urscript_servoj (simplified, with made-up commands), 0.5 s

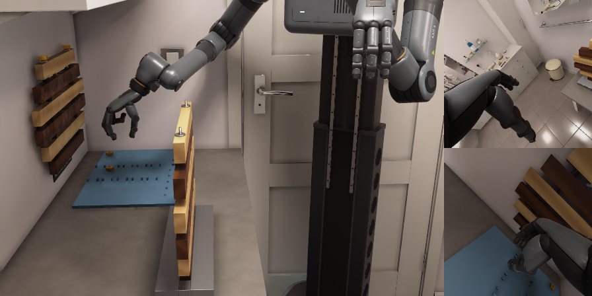R joints -24 45 -3 106 8 -57 66, 414 -520 188, 1 0 -100, 70 -71 0, 36, tips 17 20 124, 26 73 125, 6 73 125, -13 40 67. L joints 21 8 -12 128 -10 -115 30, 509 216 464, 0 0 -100, -94 -33 0, 96, tips 17 13 122, 29 -106 123, 6 -107 125, -18 -107 121. Torso joints 896. Camera 1424 490 627, -79 -51 -33, -54 84 -2
right: servoj([-0.4108, 0.7878, -0.0455, 1.8503, 0.1364, -0.9953, 1.1475])
right: rq_move(158)
right: set_thumb([0.017, 0.020, 0.124])
right: set_index([0.026, 0.073, 0.125])
right: set_middle([0.006, 0.073, 0.125])
right: set_ring([-0.013, 0.040, 0.067])
left: servoj([0.3587, 0.1376, -0.2065, 2.2359, -0.1787, -2.0109, 0.5294])
left: rq_move(0)
left: set_thumb([0.017, 0.013, 0.122])
left: set_index([0.029, -0.106, 0.123])
left: set_middle([0.006, -0.107, 0.125])
left: set_ring([-0.018, -0.107, 0.121])
set_torso([0.896])

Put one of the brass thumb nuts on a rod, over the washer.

right: servoj([-0.3666, 0.7060, 0.0182, 1.5274, 0.0714, -0.8991, 1.2841])
left: servoj([0.3597, 0.1378, -0.2061, 2.2354, -0.1785, -2.0115, 0.5293])
